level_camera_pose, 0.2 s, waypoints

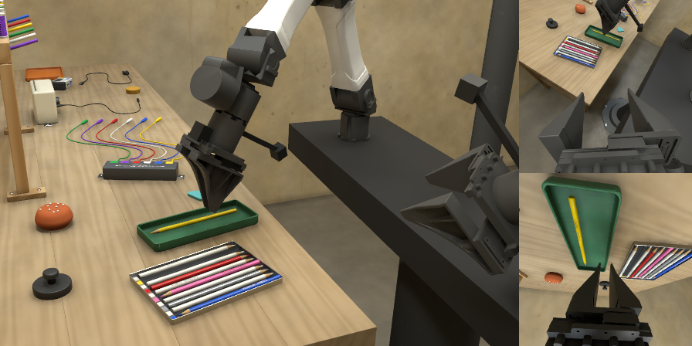R -70 430 907, -43 85 -29, 56 0 -83, 16. L 202 297 663, -56 60 57, 55 -25 80, 75. Camera 489, 1 38 92, 100 -2 0
R482607477457585471556500417016 L550574416444560557555475580075

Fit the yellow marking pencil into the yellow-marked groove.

R481608484456585471556500417016
